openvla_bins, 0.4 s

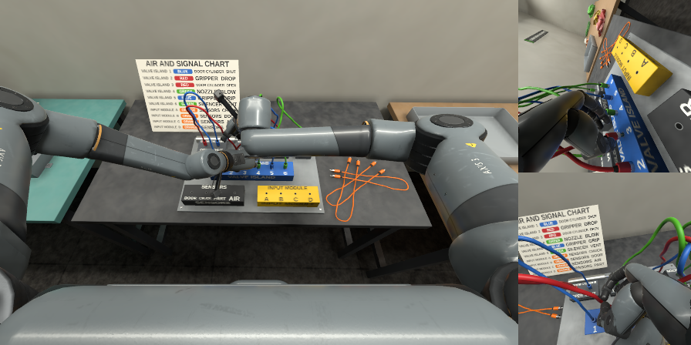R -108 -116 658, -65 43 63, 37 -54 75, 0, tips 17 36 108, 24 52 110, 6 45 63, -14 43 56. L -53 -31 742, -8 -1 100, -97 21 -7, 25, tips 17 -26 124, 25 -68 125, 6 -67 124, -14 -67 121. Base. Head 0 57. Camera 714, 0 -54 -84

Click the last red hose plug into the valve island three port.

128 128 128 128 128 128 0 128 128 128 128 128 128 128 128 128 128 128 128 126 126 136 128 128 128 65 128 128 128 128 128 128 128 128 128 128 128 128 128 128 128 128 128
